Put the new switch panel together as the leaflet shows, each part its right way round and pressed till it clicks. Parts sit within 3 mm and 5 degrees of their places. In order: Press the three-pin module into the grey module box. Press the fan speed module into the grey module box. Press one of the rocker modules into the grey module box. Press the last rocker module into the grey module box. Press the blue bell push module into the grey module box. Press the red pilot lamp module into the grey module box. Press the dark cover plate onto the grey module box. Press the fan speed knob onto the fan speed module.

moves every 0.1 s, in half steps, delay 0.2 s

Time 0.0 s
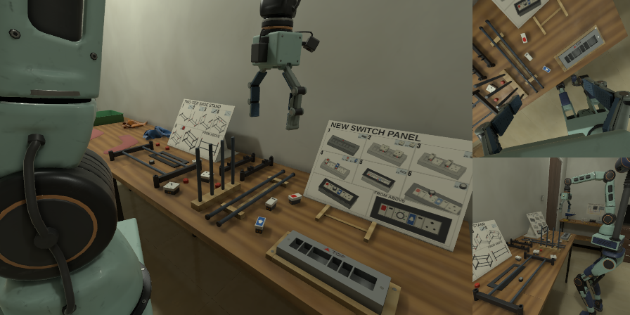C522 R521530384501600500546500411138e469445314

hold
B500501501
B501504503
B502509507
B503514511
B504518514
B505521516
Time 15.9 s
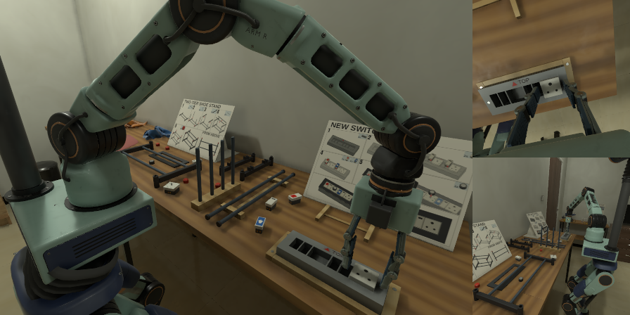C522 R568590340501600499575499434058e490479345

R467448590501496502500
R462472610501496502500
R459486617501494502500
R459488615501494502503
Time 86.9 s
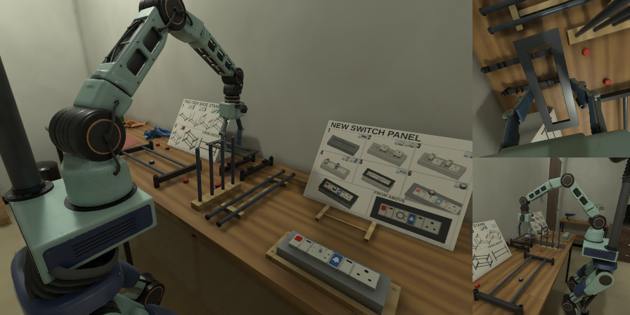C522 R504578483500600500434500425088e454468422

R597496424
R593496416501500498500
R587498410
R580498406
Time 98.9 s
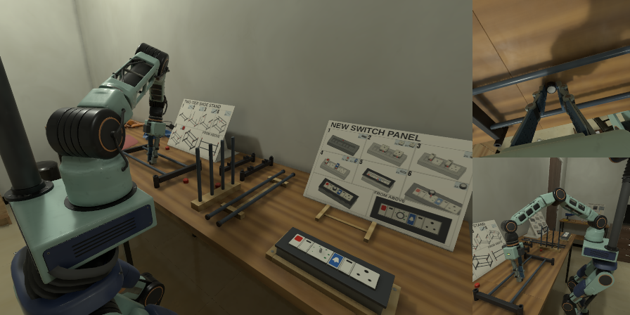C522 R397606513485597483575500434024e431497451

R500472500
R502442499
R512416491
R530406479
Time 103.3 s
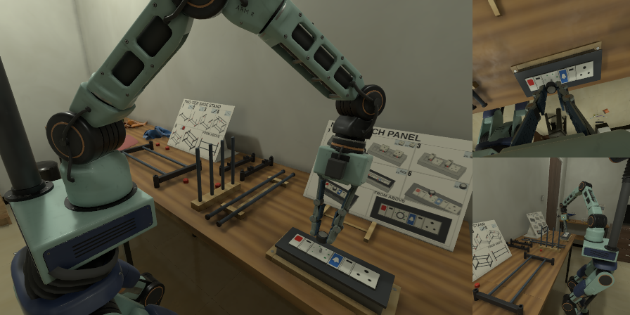C522 R551588355485597483575500434024e487472358

hold
hold
hold
R500506500
R500512500
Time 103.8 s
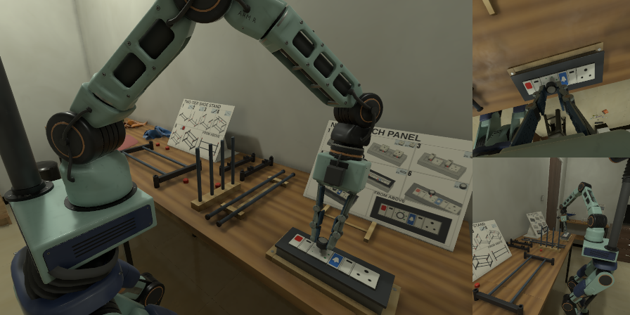C522 R551588355486597483576500435024e487472358

R499516498
R500516500
R500516500
R500522500
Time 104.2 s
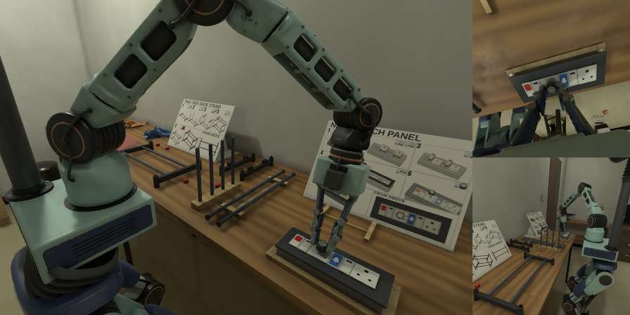C522 R551590355486597483576499435024e488473358

R500524500
hold
hold
R497518497
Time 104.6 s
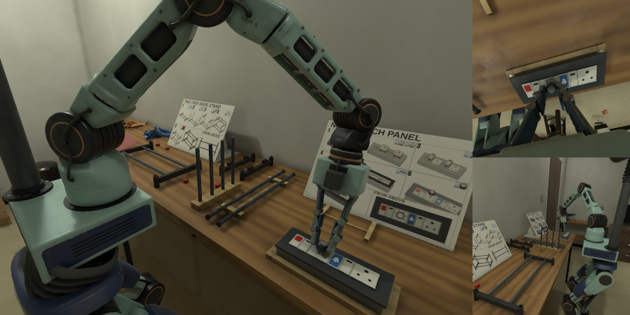C522 R551591355486597483576499435025e489474358

R497518497
hold
hold
R497504497
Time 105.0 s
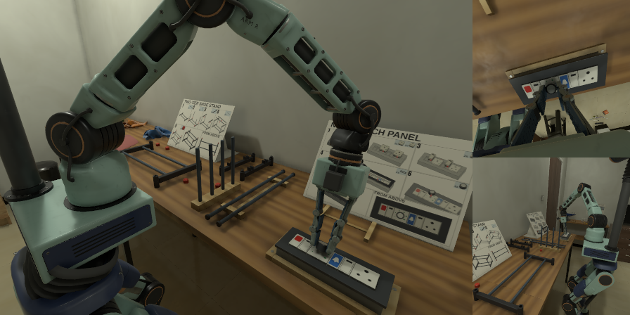C522 R551591356486597483576499435024e489474358

R496494495
R496490493
R495492491
R496498493
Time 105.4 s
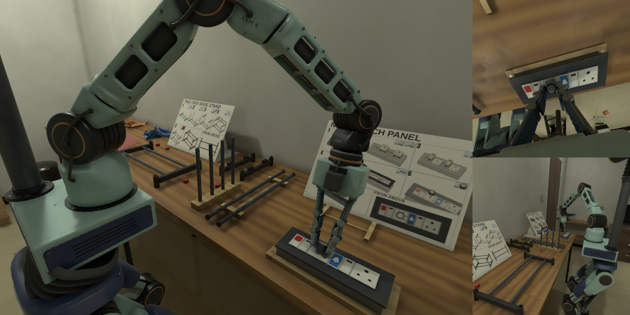C522 R551590355486598483576500435024e488473358

hold
R496500495
hold
hold
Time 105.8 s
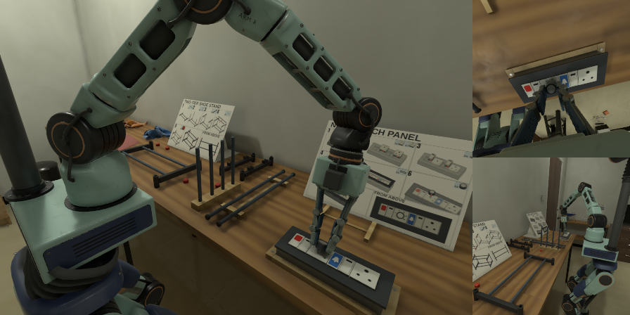C522 R551590355486598483576500435024e488472358

R496504495
R496506495
R496506495
R496506495
hold
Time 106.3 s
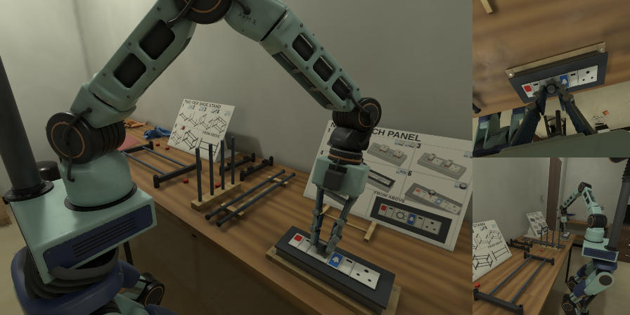C522 R551590355486598483576499435024e488473358

R496506495
hold
R496506493
R496506493
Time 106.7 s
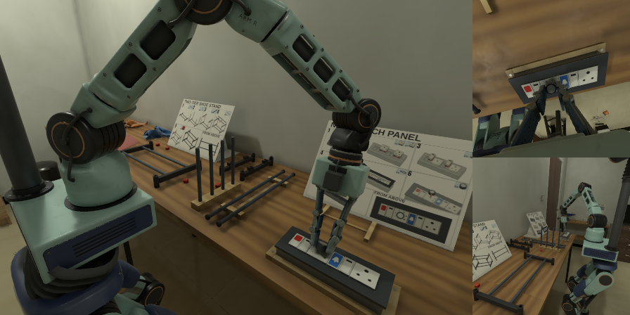C522 R551591355486598483576499435024e488473358

hold
R496508493
R496508495
R496508495
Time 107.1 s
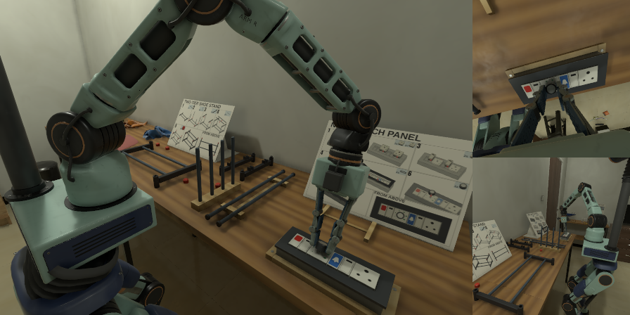C522 R551591355486598484576500435024e488473358

R497508497
R497508497
R499510496
R499510498
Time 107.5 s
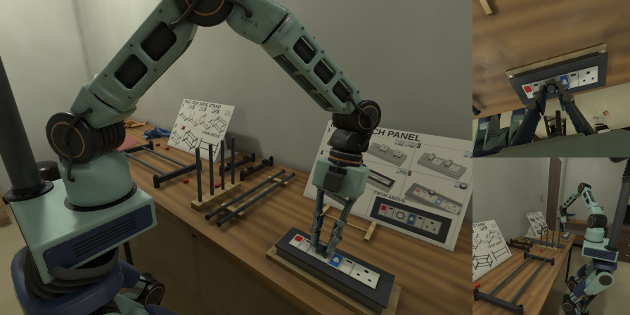C522 R551591355486598483576499435024e489473358

R499512498
R499514498
R499516498499500502500
hold
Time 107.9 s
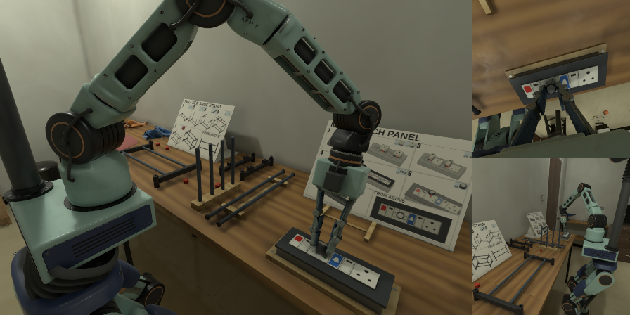C522 R551592355486597483576499434024e489474358

R498518499499500502500
R498520499499500502500
R498522499499500502500
R498524499499500502500
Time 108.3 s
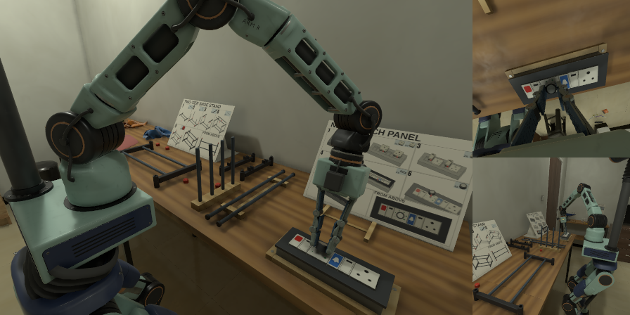C522 R551592355484597481576500435024e490475359

R498524499499500502500
R498520499
R497516497501500502500
R497512497
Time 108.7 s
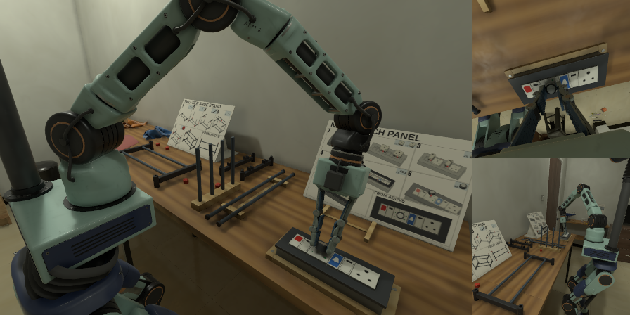C522 R551592356484597480576499435024e490475360

R497508497
R495508497
R496508499
hold
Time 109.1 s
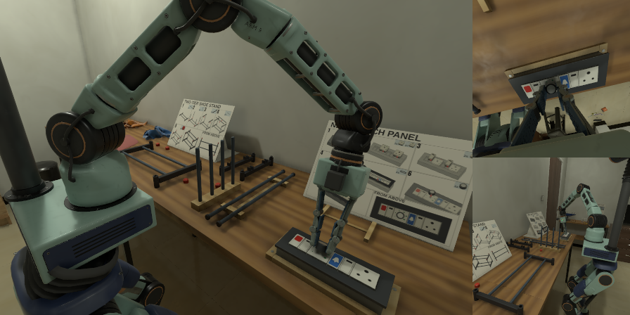C522 R551592356483597481576500435024e490475360

R498506499
R498508499
R499508498
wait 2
R500508494
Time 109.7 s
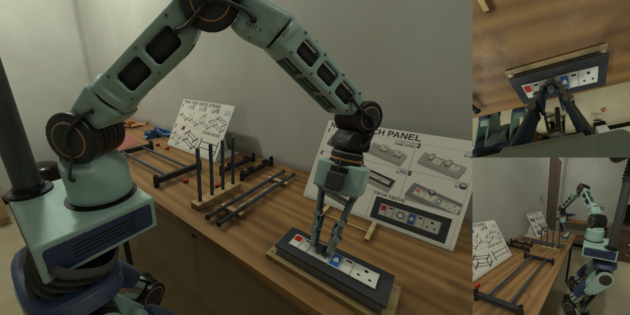C522 R551592356483597480576500435024e490475360

hold
R498506494
R498506492
R497506490
R495508491
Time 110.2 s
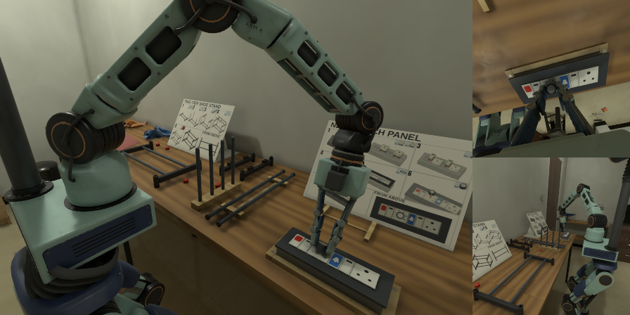C522 R551592356483597481576500435024e490475359

R494506491
hold
R492508492
R490508494
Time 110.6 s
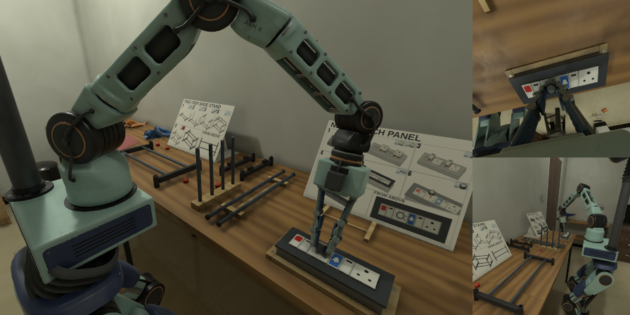C522 R551592356484597481576500435024e490475359

hold
hold
R491508496
R491508498
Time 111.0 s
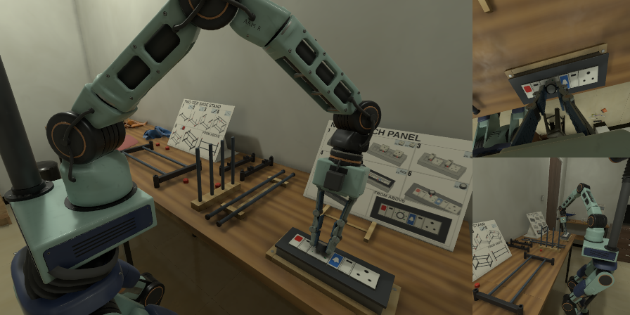C522 R551592356485597481576499435024e490474360

R492508500
R494508500
R496508499
R496508501
R500508500
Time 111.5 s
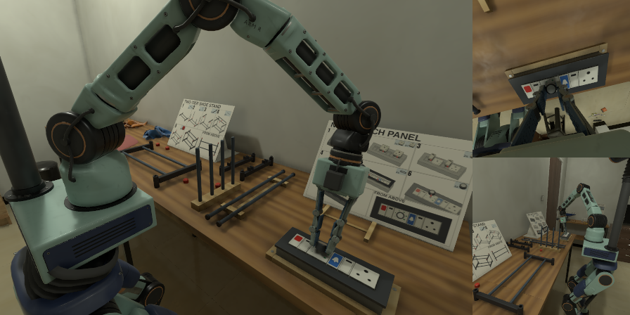C522 R551592356484597480576500435024e490475360

R501508498
hold
R504508499
R505508496
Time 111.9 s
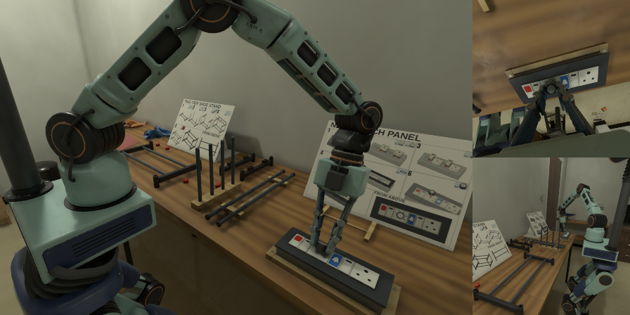C522 R551592356483597480576500435024e491475360

R507508494
R504506493
hold
R506506490
